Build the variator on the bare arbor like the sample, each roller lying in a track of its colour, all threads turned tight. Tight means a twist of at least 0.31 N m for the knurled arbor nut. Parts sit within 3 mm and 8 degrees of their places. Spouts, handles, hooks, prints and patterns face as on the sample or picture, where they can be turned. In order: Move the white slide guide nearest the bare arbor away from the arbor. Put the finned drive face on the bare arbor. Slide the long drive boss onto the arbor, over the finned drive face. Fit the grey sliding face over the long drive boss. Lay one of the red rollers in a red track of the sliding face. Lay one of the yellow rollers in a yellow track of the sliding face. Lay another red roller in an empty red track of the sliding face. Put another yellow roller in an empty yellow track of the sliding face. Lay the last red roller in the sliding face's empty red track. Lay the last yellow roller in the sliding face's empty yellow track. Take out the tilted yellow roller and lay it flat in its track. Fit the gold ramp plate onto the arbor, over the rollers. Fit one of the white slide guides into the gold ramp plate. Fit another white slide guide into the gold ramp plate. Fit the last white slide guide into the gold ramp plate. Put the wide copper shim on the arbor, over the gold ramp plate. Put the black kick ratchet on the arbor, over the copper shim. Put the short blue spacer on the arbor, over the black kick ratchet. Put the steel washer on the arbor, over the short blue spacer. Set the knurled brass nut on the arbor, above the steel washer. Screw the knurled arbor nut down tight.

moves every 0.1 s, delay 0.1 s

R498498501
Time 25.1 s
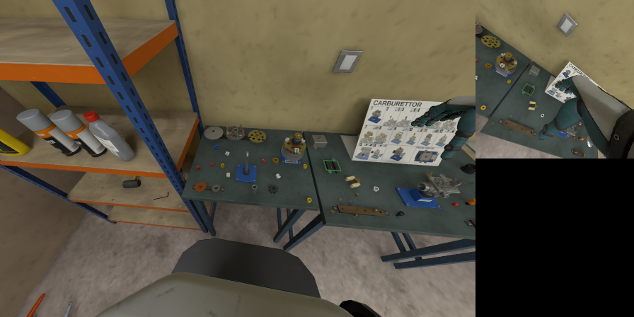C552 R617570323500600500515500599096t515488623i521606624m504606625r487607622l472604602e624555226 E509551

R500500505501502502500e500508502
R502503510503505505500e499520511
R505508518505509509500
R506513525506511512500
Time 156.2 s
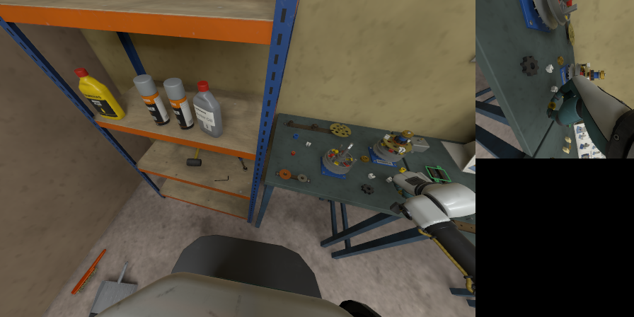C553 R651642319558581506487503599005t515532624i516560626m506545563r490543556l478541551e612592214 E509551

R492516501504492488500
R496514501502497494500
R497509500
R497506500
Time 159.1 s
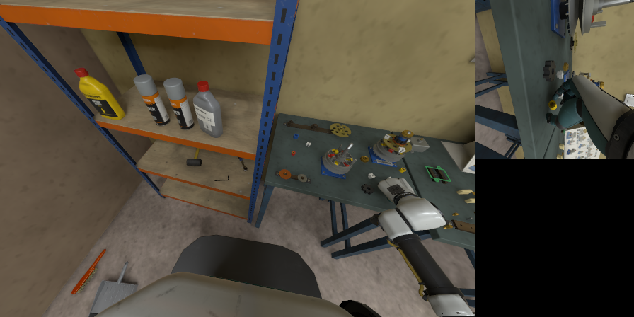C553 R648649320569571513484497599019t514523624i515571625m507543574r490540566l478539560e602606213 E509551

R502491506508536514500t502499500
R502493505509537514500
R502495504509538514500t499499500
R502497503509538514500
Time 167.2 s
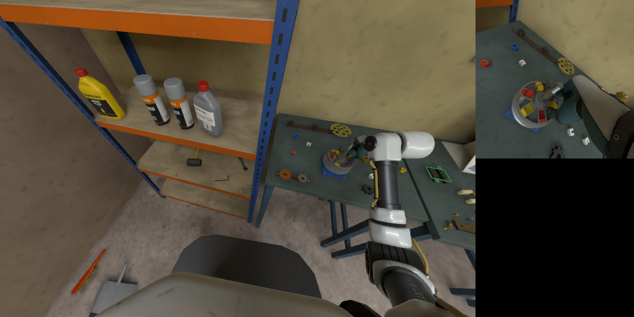C553 R611630351495600502524500597002t517535624i516559625m507545563r490543556l478542551e587615257 E509551

hold
R499499499500500500500t500505498i501494498
R499499499500500501500t501500500i500499500
R499498499500500502500t501498500i500502500
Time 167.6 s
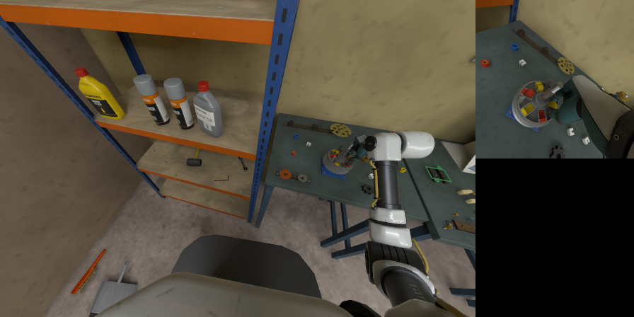C553 R611630351495600502524500597002t517535624i516560625m507545563r490543556l478542551e586615257 E509551

Rt500496500i499504500
R499494499
R499487499
R499480500t499498500i500501500m500498503r500498503l501498502
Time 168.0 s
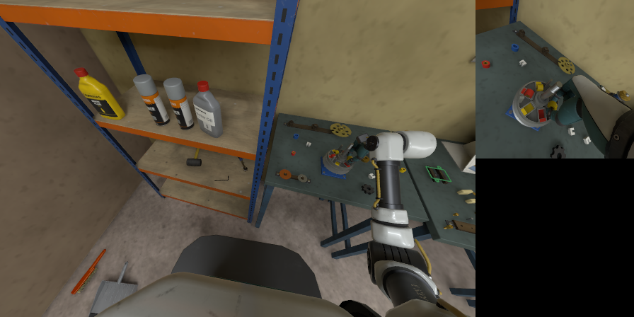C553 R611629350493600501524500597008t518531624i515563625m507545563r490543556l478542551e587615257 E509551

R499478500t498499500m500497505r500497504l501497504
R499482500m500499507r500498506l501498505
R499489499
Rt499499500m500500504r500500503l500500502
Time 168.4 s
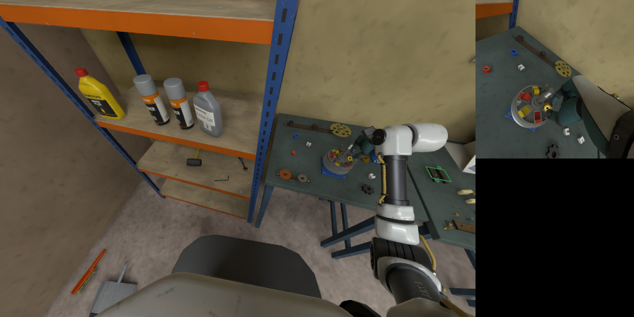C553 R611623350493600502524500597008t516530624i515564626m507543569r490540561l479539555e589613259 E509551

Rm499500502r500500502l500500502
Rm499500502r500500502
R499497500t500495500i500505500m500500502r500500502l500500502
R499489500501500501500m500500502r500500502l500500502
R500479501501500503500m500501502r500500502
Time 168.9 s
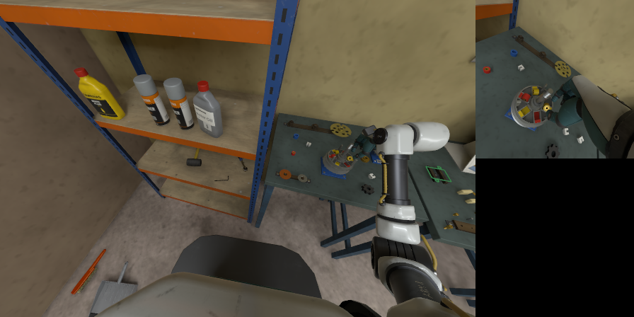C553 R611622350493600502524500597012t515527624i515566626m506543573r490540564l478539558e589613259 E509551

R499464504501499508500
R493457509501498513500
R476462518501498517500
R458479526501498519500
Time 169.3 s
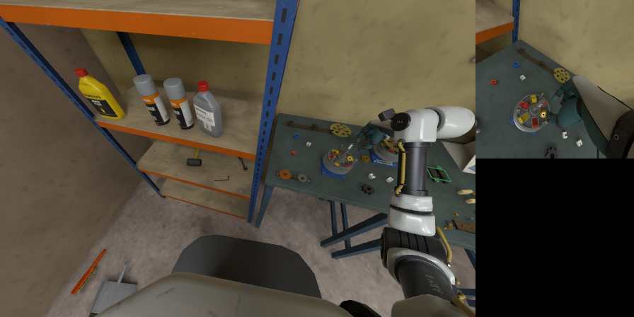C553 R610609353481598503522501597017t515525624i515569626m506543574r490540566l478539559e593607263 E509551

R445500530501499517500
R444517527502501512500
R447532522503503508500
R450540518504504507500
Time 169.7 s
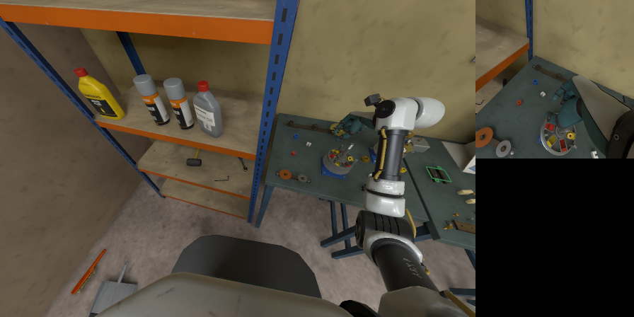C553 R590611363462592504521504598017t515525624i515569626m506543574r490540566l478539559e583607273 E509551

R454546516504504506500
R457548514504503506500
R461548513504503505500
R467544511503503504500
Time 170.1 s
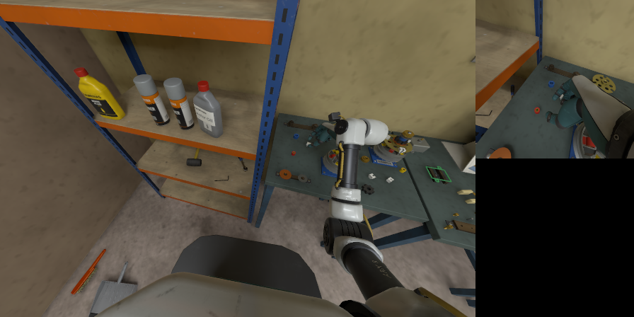C553 R573628370455588510525502597017t515525624i515569626m506543574r490540566l478539559e567618273 E509551

R476535507502502502500
R485525504502501501500
R494512501
hold
